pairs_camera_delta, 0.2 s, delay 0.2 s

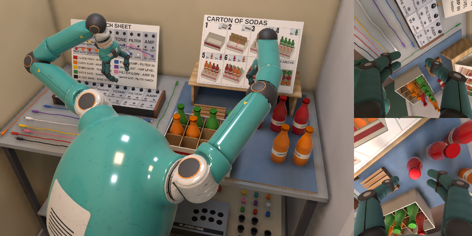R 340 -116 1326, 7 73 68, 72 43 -54, 57, tips 0 -38 145, 12 37 147, -12 37 147. L -229 -181 1306, 23 62 75, 69 -65 33, 49, tips 0 34 145, 12 -32 147, -12 -33 146. Base. Camera 955, -2 -78 -63

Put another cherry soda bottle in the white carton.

R: position x=+4 y=+10 z=+9 rotation rx=+0.2 ry=+0.4 rz=-0.5 grip=-21 thumb thumb_x=+0 thumb_y=+12 thumb_z=+0 index index_x=+0 index_y=-12 index_z=+0 middle middle_x=+0 middle_y=-12 middle_z=+0 | L: position x=+0 y=+0 z=+0 grip=+1 thumb thumb_x=+0 thumb_y=+0 thumb_z=+0 index index_x=+0 index_y=+0 index_z=+0 middle middle_x=+0 middle_y=+0 middle_z=+0 | base forward=+0 left=+0 turn_left=+0.0
